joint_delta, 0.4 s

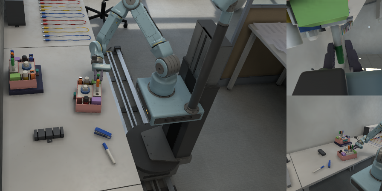R joints 68 54 47 124 24 51 26, 443 -55 128, 18 89 -42, -98 20 -1, 22. Torso joints 476. Base. Camera 774 1285 1313, -32 -67 -67, -94 28 16

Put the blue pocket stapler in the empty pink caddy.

R490442497408349661534519 B500500500
